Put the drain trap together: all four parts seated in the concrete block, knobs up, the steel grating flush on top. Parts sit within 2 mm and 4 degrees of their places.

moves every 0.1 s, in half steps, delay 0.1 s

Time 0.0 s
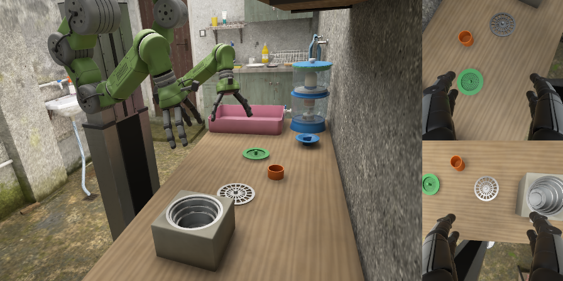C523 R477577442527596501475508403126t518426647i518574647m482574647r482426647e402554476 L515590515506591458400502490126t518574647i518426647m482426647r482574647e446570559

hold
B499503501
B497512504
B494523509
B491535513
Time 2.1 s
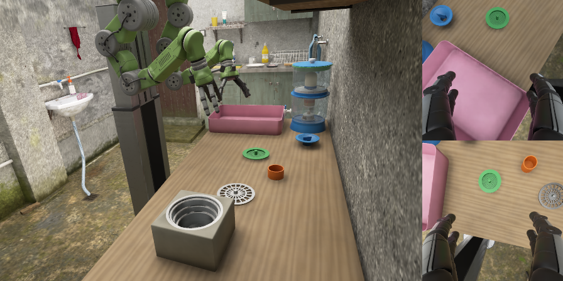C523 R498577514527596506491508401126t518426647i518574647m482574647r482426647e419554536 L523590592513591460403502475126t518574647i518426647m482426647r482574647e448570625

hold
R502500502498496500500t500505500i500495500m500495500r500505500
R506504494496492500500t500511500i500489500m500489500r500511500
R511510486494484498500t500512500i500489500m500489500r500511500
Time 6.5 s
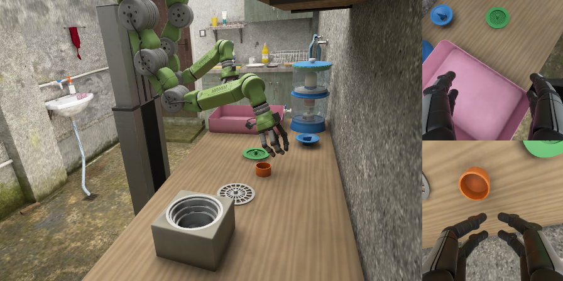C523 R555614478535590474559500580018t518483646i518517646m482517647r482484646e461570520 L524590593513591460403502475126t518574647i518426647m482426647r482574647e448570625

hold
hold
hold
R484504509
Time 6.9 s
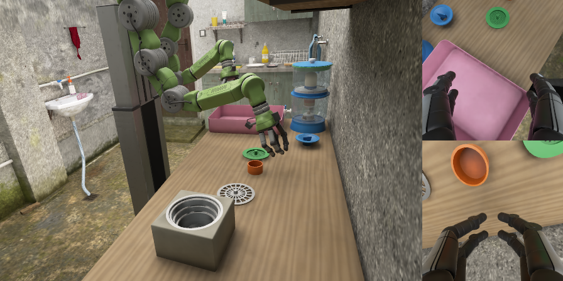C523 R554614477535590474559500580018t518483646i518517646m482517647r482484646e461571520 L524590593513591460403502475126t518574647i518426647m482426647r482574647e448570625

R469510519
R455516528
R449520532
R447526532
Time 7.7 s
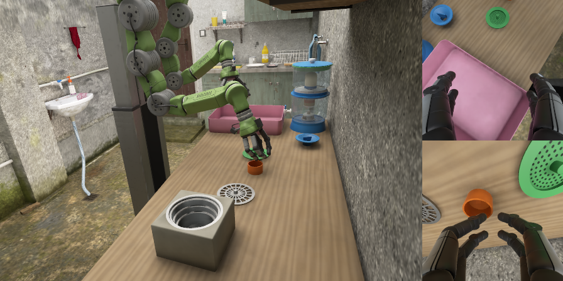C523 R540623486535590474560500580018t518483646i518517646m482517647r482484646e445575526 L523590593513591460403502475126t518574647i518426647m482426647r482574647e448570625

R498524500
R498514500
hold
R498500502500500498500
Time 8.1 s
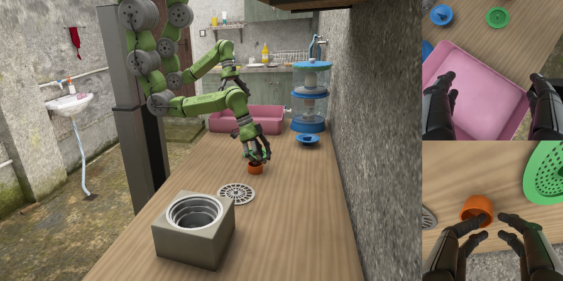C523 R540626486535590474560500580018t518483646i518517646m482517647r482484646e445575526 L524590593513591460403502475126t518574647i518426647m482426647r482574647e448570625

Rt500502500i500498500m500497500r500502500
Rt500505500i500495500m500495500r500504500
Rm500495500
Rt500505500i500495500m500495500r500504500
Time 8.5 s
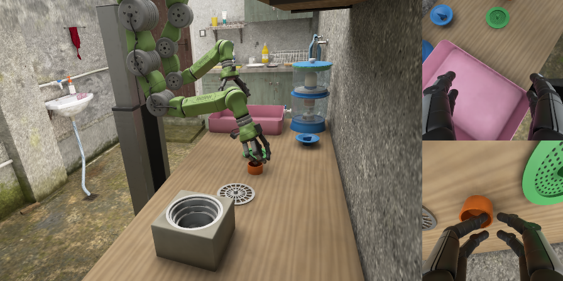C523 R540627486536590474560500580011t518487646i518514647m482513647r482486646e445575526 L524590593513591460403502475126t518574647i518426647m482426647r482574647e448570625

R498498500t500505500i500495500m500495500r500504500
Ri500495500m500495500r500504500
Rt500505500i500495500m500495500r500504500
Rt500505500i500495500m500495500r500504500
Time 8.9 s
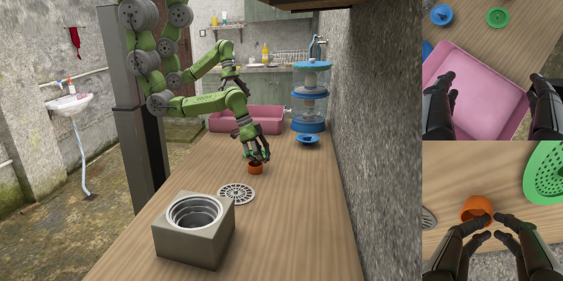C523 R540627486536590474560500580000t518492647i518508647m482507647r482491646e445575526 L524590593513591460403502475126t518574647i518426647m482426647r482574647e448570625

Rt500501500i500499500r500504500
Rt500501499i500498499m500499499r500502500
Rt500505497i500492496m500493496r500506497
Rt500510495i500486493m500487493r500512494
Rt500512494i500482491m500483491r500516492
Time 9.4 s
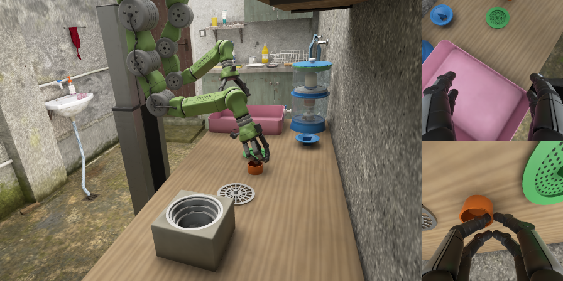C523 R540627486536590474560500580000t518493646i518508647m482506646r482493646e445575526 L524590593513591460403502475126t518574647i518426647m482426647r482574647e448570625

R498496500m500484492
R498482500t500511495i500483492r500514493
R498466500
R494446492
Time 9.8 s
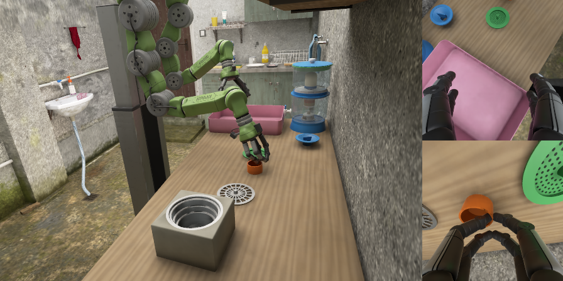C523 R540624486536590474559500580000t518493646i518507646m482505646r482494646e445575526 L524590593513591460403502475126t518574647i518426647m482426647r482574647e448570625

R487436479502502500500
R474438455504502498500
R459450432504502498500
R449460416504502496500
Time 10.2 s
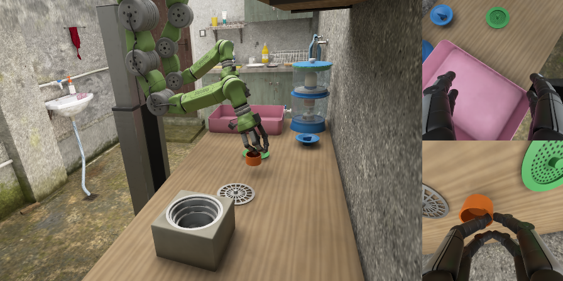C523 R537613480536590475560498580000t518493646i518507646m482505646r482494646e445574525 L524590593513591459403502475126t518574647i518426647m482426647r482574647e448570625

R446464408504502496500
R444470408504504496500
R446468406504504496500
R446468408504504498500
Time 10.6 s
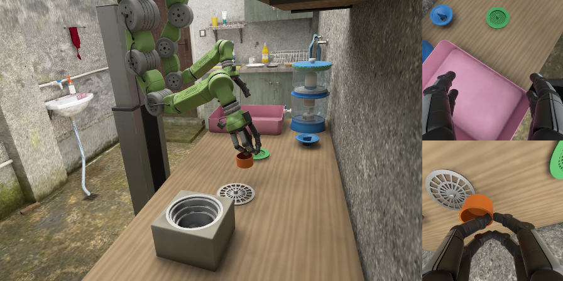C523 R526606461539590478561493579000t518493646i518507646m482505646r482494646e445573521 L524590593513591459403502475126t518574647i518426647m482426647r482574647e448570625

R446468408504502498500
R444470410504504496500e512496452 Le500498500
R444468408504504496500
R444472408504504496500
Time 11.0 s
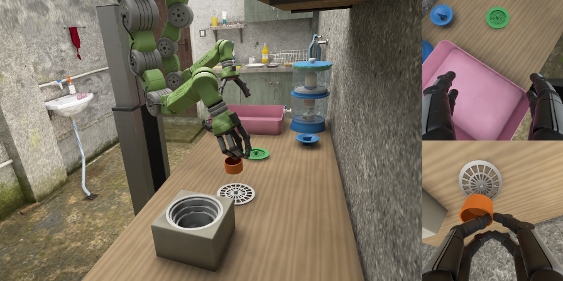C523 R515600442541589480563488577000t518493646i518507646m482505646r482494646e447572511 L524590593513591460403502475126t518574647i518426647m482426647r482574647e448570625

R444472406504502496500
R444478408504502496500
R444482406504504496500
R444488408504504496500
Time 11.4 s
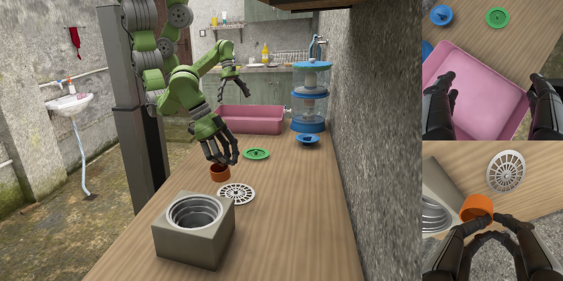C523 R504595423543589483563483576000t518493646i518507646m482505646r482494646e448567497 L524590593513591460403502475126t518574647i518426647m482426647r482574647e448570625

R444492408504504496500
R446494412504504498500
R449496420504504498500
R460498440502502498500
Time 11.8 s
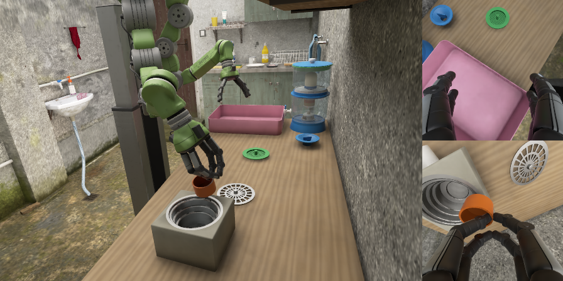C523 R493594404545588486564479573000t518493646i518507646m482505646r482494646e446559483 L524590593513591460403502475126t518574647i518426647m482426647r482574647e448570625

R474500461
R487500483
hold
hold
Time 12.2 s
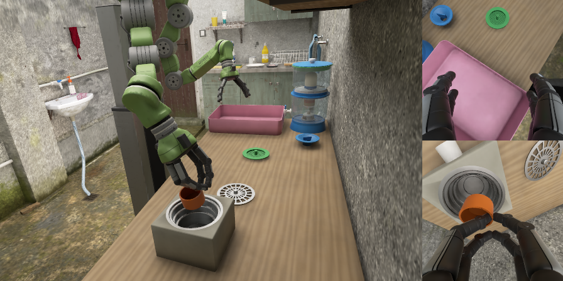C523 R488595396546588487565477573000t518493646i518507646m482505646r482494646e445557478 L523590593513591460403502475126t518574647i518426647m482426647r482574647e448570625

hold
R500498502
hold
R500498502
hold
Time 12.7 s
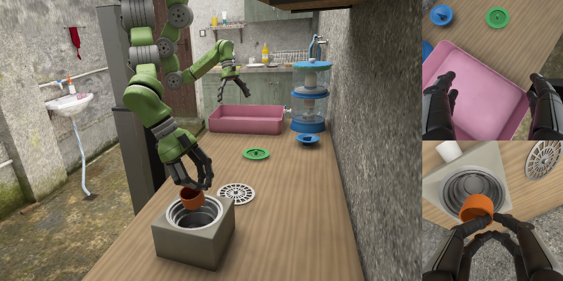C523 R488595396546588486565478573000t518493646i518507646m482505646r482494646e445557479 L523590593513591460403502475126t518574647i518426647m482426647r482574647e448570625

hold
hold
R498512498504500496500
R494530494506500492500
R490552490508500492500
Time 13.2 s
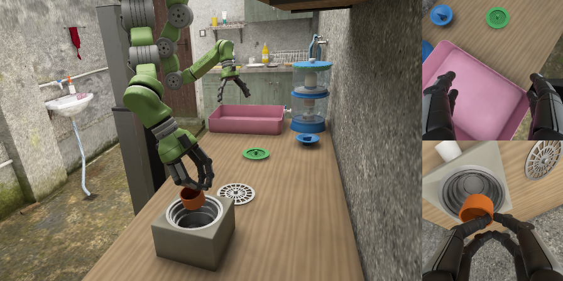C523 R488597396547587488564475572000t518493646i518507646m482505646r482494646e444557477 L524590593513591460403502475126t518574647i518426647m482426647r482574647e448570625

R491564488508502492500
R494566492506502494500
R496562498
R498548504
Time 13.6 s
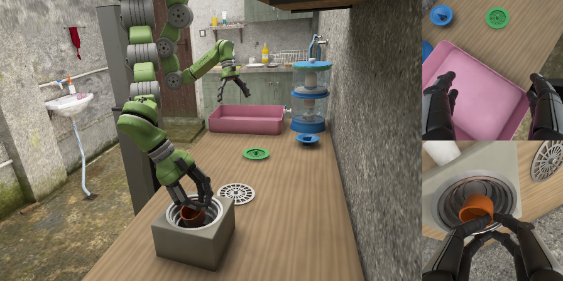C523 R487610393551586492563468571000t518493646i518507646m482505646r482494646e443556475 L523590593513591460403502475126t518574647i518426647m482426647r482574647e448570625

R498534504498500500500
R498526504
R500524502
R500522504
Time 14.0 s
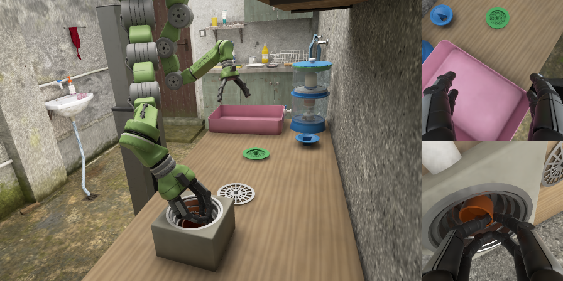C523 R487617394551585492563468571000t518493646i518507646m482505646r482494646e443556474 L524590593513591460403502474126t518574647i518426647m482426647r482574647e448570625

R502516506t500509497i500488495m500488495r500511495
R502508506t500503499i500496499m500496499r500504499
Rt500499500i500500499m500501500r500499500
Rt500498500i500500499r500499500
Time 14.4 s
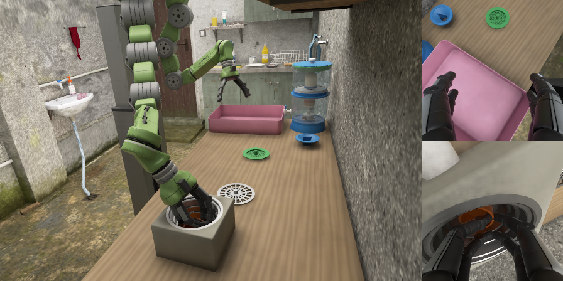C523 R488621394551585492563469571000t518494646i518508647m482505646r482493646e443556475 L524590593513591460403502475126t518574647i518426647m482426647r482574647e448570625

Rt500497499i500501499m500502499r500498499
Rt500497500i500501500m500502500r500498500
Rt500494500i500505500m500506500r500495500
Ri500506500m500507501
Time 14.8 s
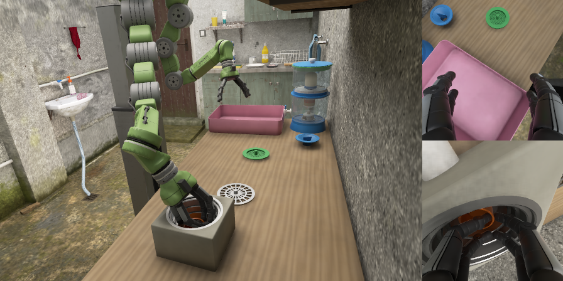C523 R488621394551585492563469571004t518490646i518510647m482507646r482491646e443556475 L523590593513591460403502475126t518574647i518426647m482426647r482574647e448570625

Ri500504499r500496500
Ri500502500
hold
hold
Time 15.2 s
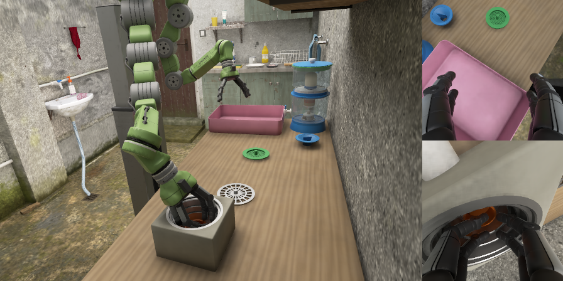C523 R488620394551585492563469571012t518486646i518514646m482513647r482486646e443556475 L523590593513591460403502475126t518574647i518426647m482426647r482574647e448570625

Rm500501500
hold
R500496504
hold
Rm500501500
Rm500502500
Ri500502500
R498494502i500502501
R498480502
R500464502i500502501
R500446502i500500499
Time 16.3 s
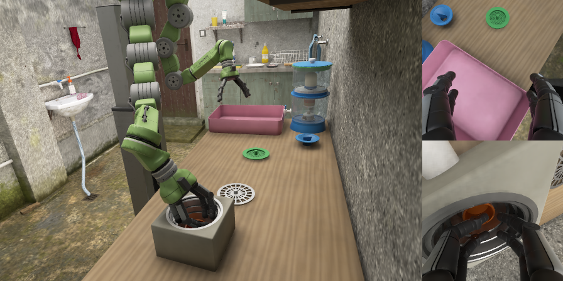C523 R488617394551585492563469571014t518486646i518515647m482515646r482486646e443557475 L524590593513591460403502475126t518574647i518426647m482426647r482574647e448570625

R500436506t500497500i500502499m500502500r500497500
R506426512500498500500
R517430525500496500500i500502500
R538450550498492502500
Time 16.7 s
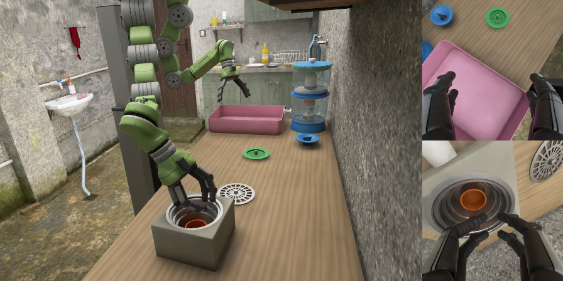C523 R489603396551586492563469572018t518483646i518517646m482517646r482484646e444557477 L523590593513591460403502475126t518574647i518426647m482426647r482574647e448570625

R557472574496488502500
R566490589496486502500
R570498593496486502500
R572502595496486500500
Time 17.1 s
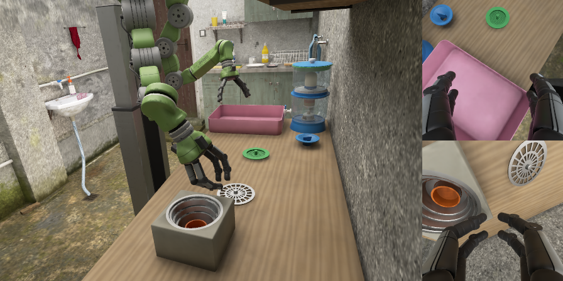C523 R502600412550586493557473577018t518483646i518517646m482517646r482483646e448563489 L524590593513591460403502474126t518574647i518426647m482426647r482574647e448570625

R570504593494486500500
R570506593494484500500
R570508593496484500500
R570508591496486500500
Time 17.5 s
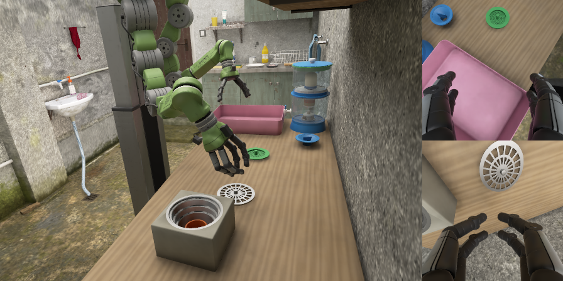C523 R517602431550586494549477584018t518483646i518517646m482517646r482483646e450567500 L524590593513591460403502475126t518574647i518426647m482426647r482574647e448570625

R568508591494486500500
R568508593494486500500
R568508593496486500500
R568510593496486500500
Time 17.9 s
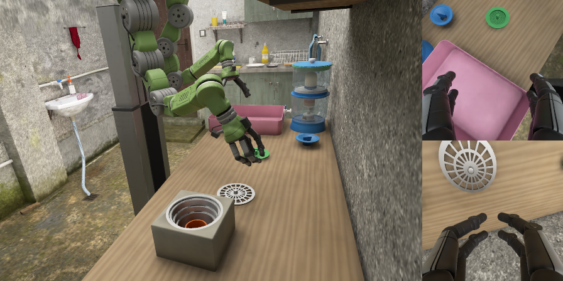C523 R531604450550587495541481589018t518483646i518517646m482517646r482483646e452570509 L524590593513591460403502475126t518574647i518426647m482426647r482574647e448570625

R568508591494486500500
R568510593494486500500
R568508591494486498500
R568510591494486498500
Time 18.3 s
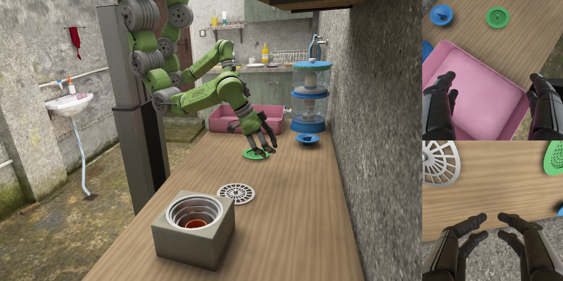C523 R546606468550587496532485593018t518483646i518517646m482517646r482483646e454570515 L524590593513591460403502475126t518574647i518426647m482426647r482574647e448570625

R568508591494486498500
R568508591496486500500
R568508593496486500500
R568510593494486498500
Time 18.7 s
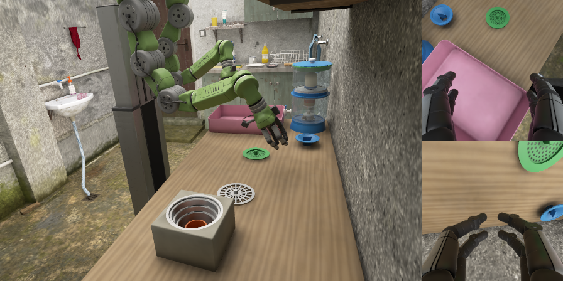C523 R560608487550587498523489597018t518483646i518517646m482517646r482483646e460570518 L524590593513591460403502475126t518574647i518426647m482426647r482574647e448570625

R566510591494486498500
R568508591494486498500
R568508591494486498500
R566508593494484498500
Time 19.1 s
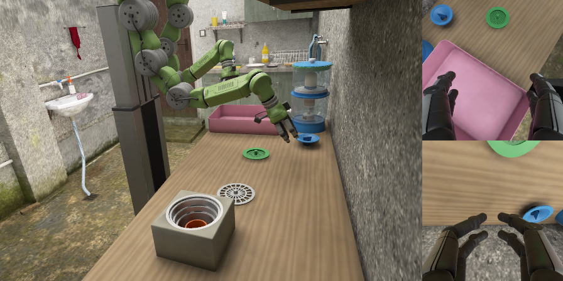C523 R575611505551586499514493599018t518483646i518517646m482517646r482483646e468567522 L524590593513591460403502474126t518574647i518426647m482426647r482574647e448570625

R566508591496484498500
R566508591496486498500
R566508589494486496500
R563508585494488496500
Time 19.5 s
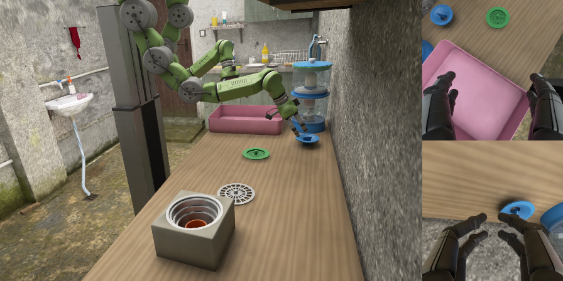C523 R589613524552586501503497600018t518483646i518517646m482517646r482483646e480562527 L524590593513591460403502474126t518574647i518426647m482426647r482574647e448570625

R555506576496488498500
R544502560498490498500
R530502541498492498500
R515500521
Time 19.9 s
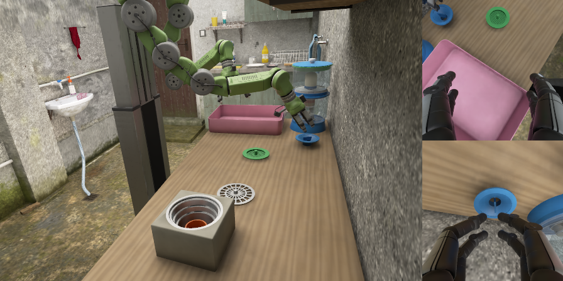C523 R599614537553585502496500600018t518483646i518517646m482517646r482483646e489556532 L524590593513591460403502475126t518574647i518426647m482426647r482574647e448570625

hold
hold
hold
hold
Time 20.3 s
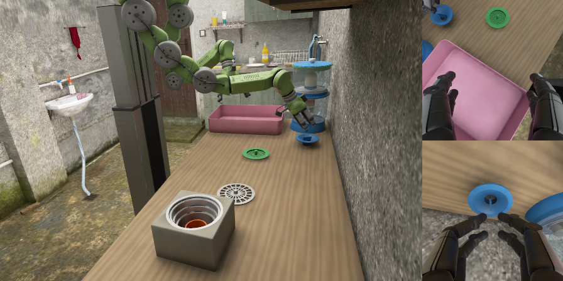C523 R600614538553585502496500600018t518483646i518517646m482517646r482483646e490556532 L524590593513591460403502475126t518574647i518426647m482426647r482574647e448570625

hold
R496500496
R496500494
hold
hold
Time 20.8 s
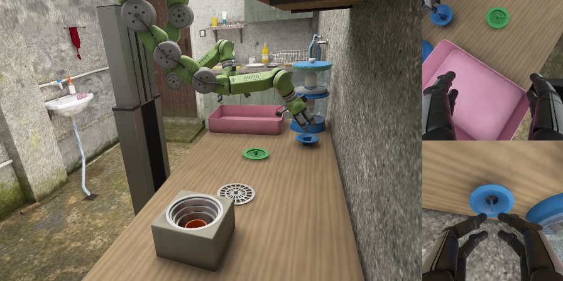C523 R600614537553585502496500600018t518483646i518517646m482517646r482483646e489556532 L524590593513591459403502475126t518574647i518426647m482426647r482574647e448570625

R498498500
hold
R504510500
R510524500
R514536501
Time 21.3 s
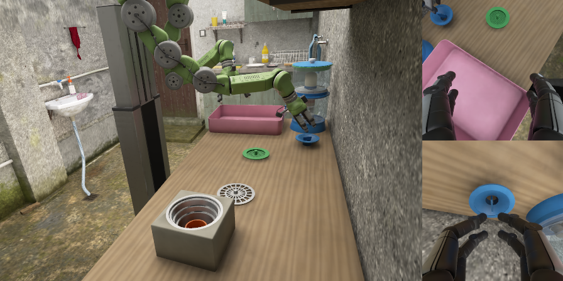C523 R601618537553585502496500600018t518483646i518517646m482517646r482483646e491555532 L524590593513591460403502475126t518574647i518426647m482426647r482574647e448570625

R514542501
R508540500
R502528500
R498516500
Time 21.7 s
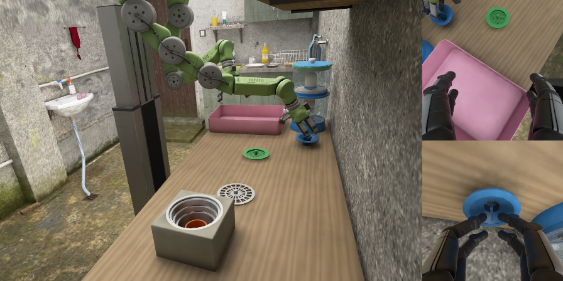C523 R603625537553585502496500600018t518483646i518517646m482517646r482483646e496551532 L524590593513591460403502475126t518574647i518426647m482426647r482574647e448570625

hold
hold
Rt500501500i500499500m500499500r500501500
Rt500504500i500496500m500495500r500504500
hold
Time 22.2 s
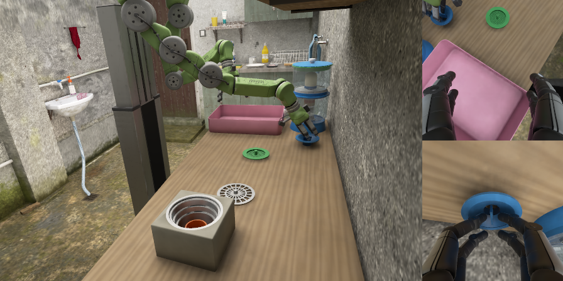C523 R603626537553585502496500600017t518483646i518517646m482517646r482484646e496551532 L524590593513591459403502475126t518574647i518426647m482426647r482574647e448570625

Rt500504500i500496500m500495500r500504500
Rt500504500i500496500m500495500r500504500
Rt500504500i500496500m500495500r500504500
Rt500504500i500496500m500495500r500504500
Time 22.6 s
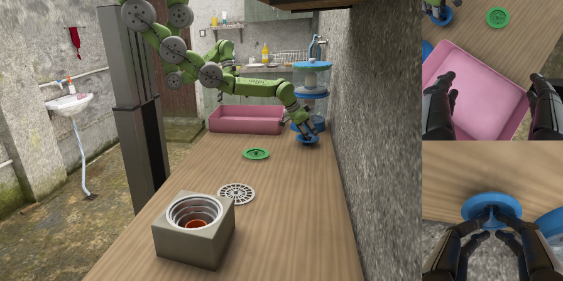C523 R603626537553585502496500600007t518489646i518512646m482511647r482488646e496551532 L524590593513591459403502475126t518574647i518426647m482426647r482574647e448570625

Rt500504500i500496500m500495500r500504500
Rt500504500i500496500m500496500r500504500
Rt500499500i500501500m500497500r500504500
Rt500502499i500497499m500497499r500502499
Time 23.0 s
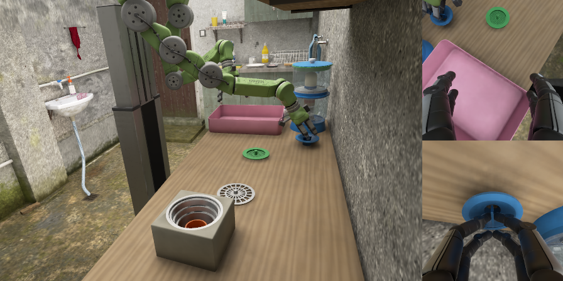C523 R603626537553585502496500600003t518491647i518510647m482506647r482492647e496551532 L524590593513591460403502475126t518574647i518426647m482426647r482574647e448570625

Rt500506497i500490496m500491496r500508496
Rt500511495i500484493m500485492r500514493
Rt500512495i500483492m500484491r500515492
Rm500484492
Rt500511495r500515493
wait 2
R496480500
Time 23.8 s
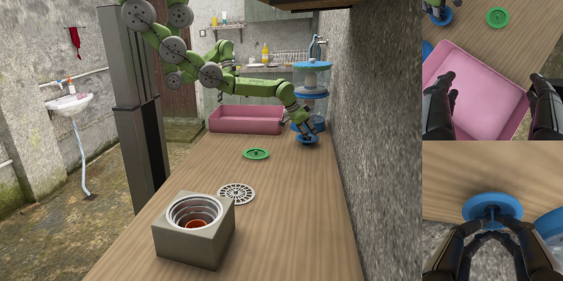C523 R603626537553585502496500600000t518493646i518508646m482504646r482494646e496551532 L524590593513591459403502475126t518574647i518426647m482426647r482574647e448570625

R496462498
R489442488500502500500
R477434471500506500500
R456444446500510500500
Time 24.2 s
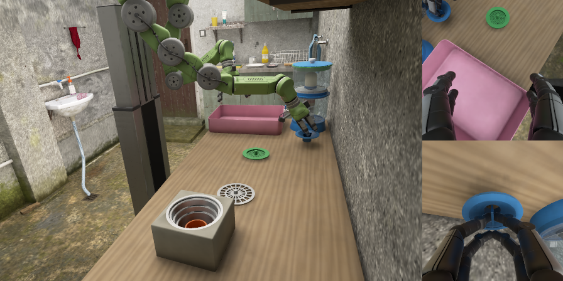C523 R602617536553585502497500600000t518493646i518508646m482504646r482494646e491555531 L524590593513591459403502475126t518574647i518426647m482426647r482574647e448570625

R439464425500512500500
R426480411500514500500
R426484409500516500500
R426486407500516500500
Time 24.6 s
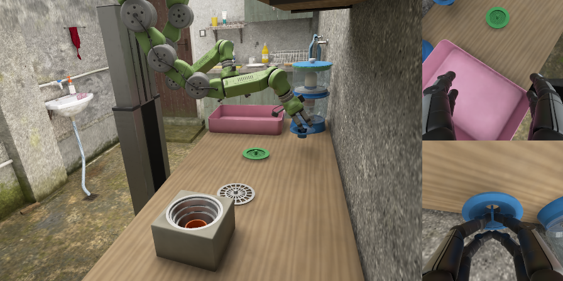C523 R590610521553585497505500600000t518493646i518508646m482504646r482494646e478563526 L524590593513591459403502475126t518574647i518426647m482426647r482574647e448570625

R426486407500516500500
R424486407500516500500
R424486409500516502500
R424486407500516502500
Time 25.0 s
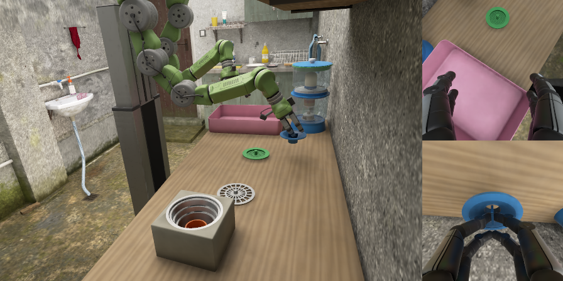C523 R575607502553584492516499599000t518493646i518508646m482504646r482494646e466568522 L524590593513591459403502475126t518574647i518426647m482426647r482574647e448570625

R426486407498516500500
R426486407498516500500
R424486409500516502500
R426484409500516502500
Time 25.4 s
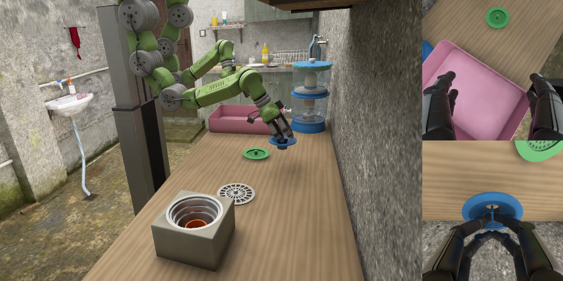C523 R559604483552585486527500596000t518493646i518508646m482504646r482494646e457569520 L524590593513591459403502475126t518574647i518426647m482426647r482574647e448570625

R426486409498516500500
R426486409498516500500
R424486409500516500500
R424484409500518500500e487504483
